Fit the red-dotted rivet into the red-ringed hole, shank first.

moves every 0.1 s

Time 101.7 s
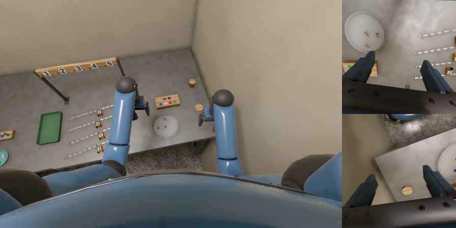C563 R547686334500600500400500495094e552648257 L457681345500600500400500495094e447646269

L500500500500500500493
L504502500500498500500
L509506500500495500479
L515510499501491500500
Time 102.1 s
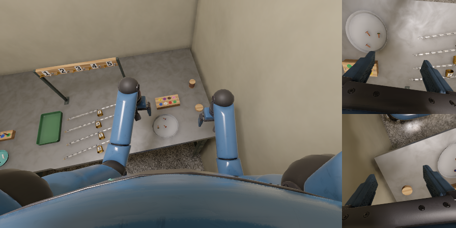C563 R547686334500600500400500495094e552648257 L460683345500600500401500490087e448646269

L521514499501487500464
L526517499500485500500
L528519499500484500477
L529519499501484500500
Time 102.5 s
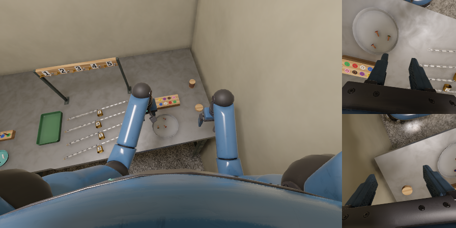C563 R547686334500600500400500495094e552648257 L471691345499600500406499467043e450646269

L528519499501484500487
L528519499501484500500
L528519499501483500500
L528519499501484500500
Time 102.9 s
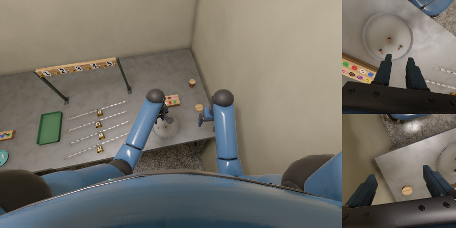C563 R547686334500600500400500495094e552648257 L484700344498600501417499444031e453645270

L527518499501485500500
L522514499501487499500
L516511499501490499500
L510506499501494500500
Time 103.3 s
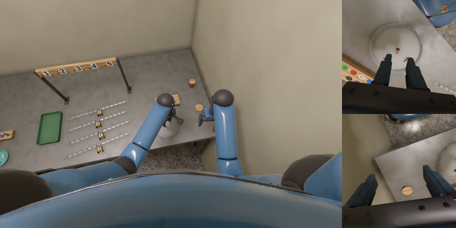C563 R547686334500600500400500495094e552648257 L492706344498600502428500431031e457644272

L504502500500498500500
L501500500
hold
hold
R500502500 L500503500
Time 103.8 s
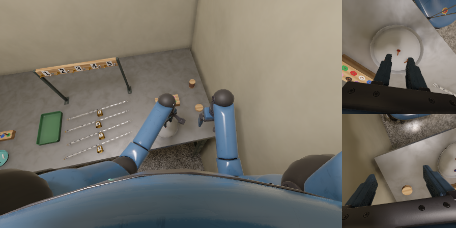C563 R547686334500600500400500495094e552648257 L493706344498600502429500430031e457644272

R500509500e500509500 L500510500e500509499
R500518499e500518500 L500517500e499518499
R500521499e500522500 L500520500e499522499
R500518500e500521501 L500518500e500521500
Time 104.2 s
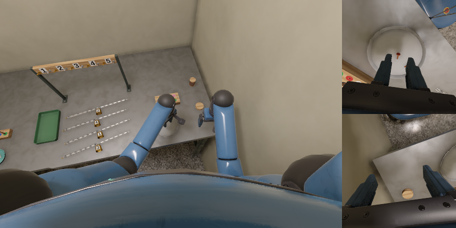C563 R547687334500600500400500495094e552648257 L493707344498600502428500430031e457644272

R500513500e500516501 L500513500e500516500
hold
hold
hold
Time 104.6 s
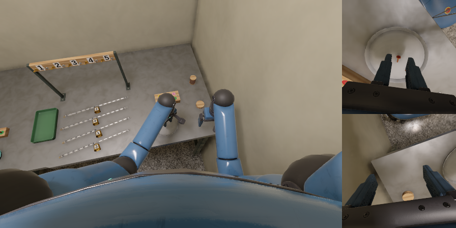C563 R547686334500600500400500495094e552648257 L493706344498600502428500430031e457644272

hold
hold
L500506500500500500496
L500511500
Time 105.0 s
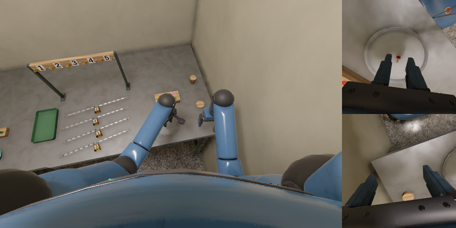C563 R547686334500600500400500495094e552648257 L493707344498600502428500430031e457644272

L500515500
L500516499500500500496
L500515499
L500512500500501500496
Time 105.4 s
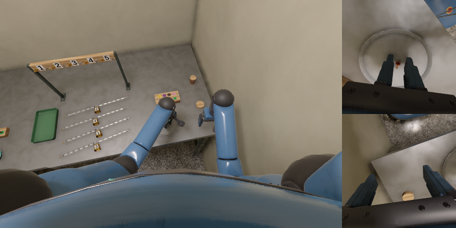C563 R547686334500600500400500495094e552648257 L493714344498600502428500430025e458644273

L500509500
L500506500
hold
hold
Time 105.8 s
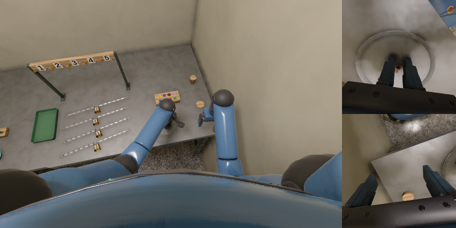C563 R547686334500600500400500495094e552648257 L493716344498600501428499431021e458644273

L500500499501500500496
hold
L500500500500500500496
hold
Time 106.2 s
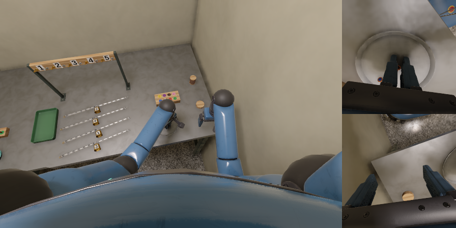C563 R547686334500600500400500495094e552648257 L493716344498600502428500431012e458644273

L500499500500499500497
hold
hold
hold
L500497500500501500497
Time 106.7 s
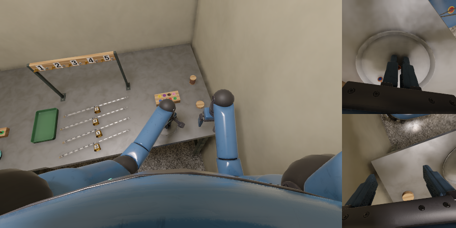C563 R547686334500600500400500495094e552648257 L493716344498600502428500430011e458644273

L500493500500500499500
L500488501500497497500
L501484502500495495500
L502480505501492492500
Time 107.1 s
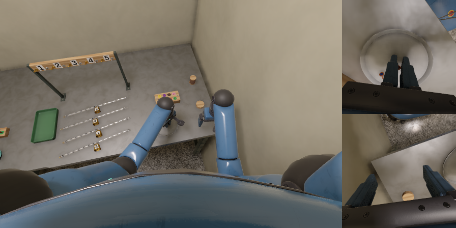C563 R547686334500600500400500495094e552648257 L493711344502600502431503428011e457644272

L503477507501490489500
L505477509500489488500
L507479511500488487500
L508482513501487487500
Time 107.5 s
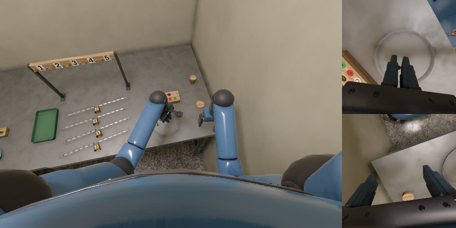C563 R547686334500600500400500495094e552648257 L495703348517599504443513419011e454645271

L509485513501487487500
L509490515501488486500
L509495516501488486500
L509498517501487487500
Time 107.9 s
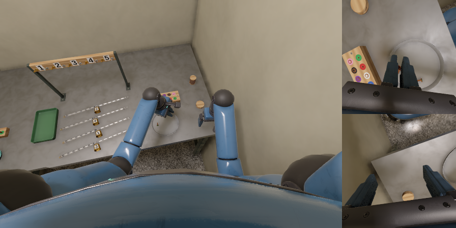C563 R547686334500600500400500495094e552648257 L499697355537592512467525409011e453645272

L510498518501487487500
L509498518501487487500
L508498519502488487500
L506499519502488487500
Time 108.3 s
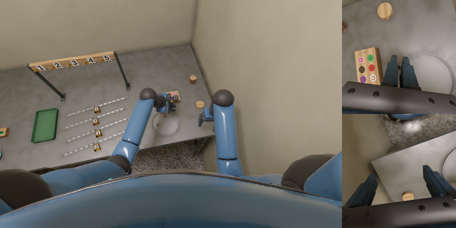C563 R547686334500600500400500495094e552648257 L503697363551583522490531405011e452644273

L505498519501487487500
L504498518501487486500
L503499518502488486500
L500499518502488487500
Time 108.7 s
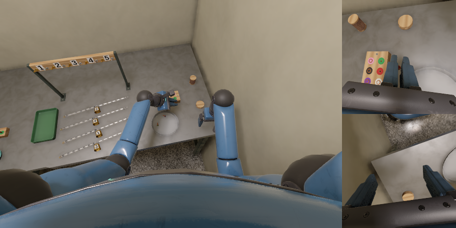C563 R547686334500600500400500495094e552648257 L505696371562571534515532406011e451644274

L499498518501487487500
L497498516501487487500
L496499515501488487500
L495500514501488487500
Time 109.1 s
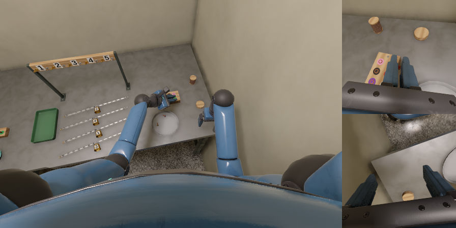C563 R547686334500600500400500495094e552648257 L504696379567558547538527412011e450644275

L494501514502487487500
L493504512502487487500
L493506510501487487500
L493507508501487487500
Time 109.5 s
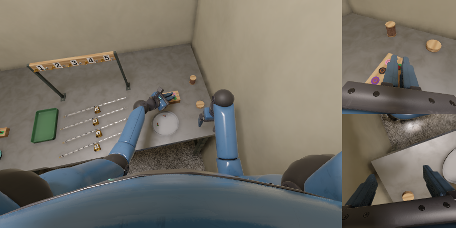C563 R547686334500600500400500495094e552648257 L501697384566543561560519422011e449644275

L494508507501488487500
L495508505501488487500
L495506503501489488500
L497505500501491491500
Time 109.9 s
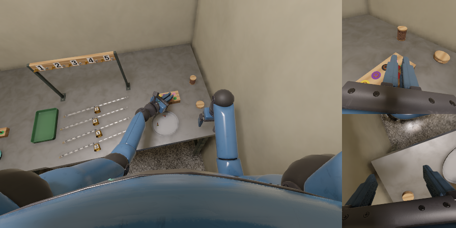C563 R547686334500600500400500495094e552648257 L499700387562531572574508433011e450644275

L499503500501493494500
L499502500500496497500
hold
L500500500
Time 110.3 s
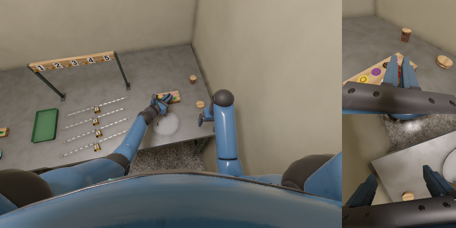C563 R547686334500600500400500495094e552648257 L498702387558526577579503439011e450644275

hold
hold
L500501500
L500502500
L500502500
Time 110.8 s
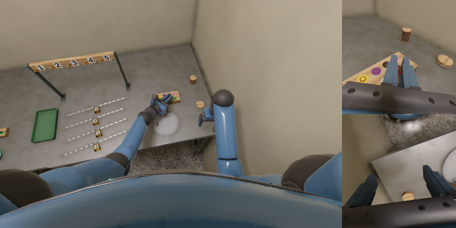C563 R547686334500600500400500495094e552648257 L498703387558526577579503439011e450644276

L500502500500500499500
L500502500
L500502500
L500501500
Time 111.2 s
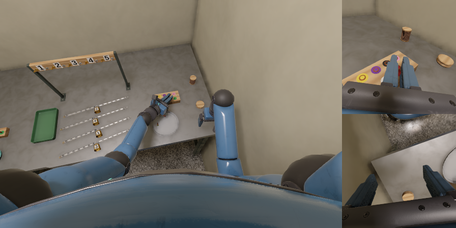C563 R547686334500600500400500495094e552648257 L498704387558526577579502439011e451643277

L500502500
hold
hold
hold
L500502499
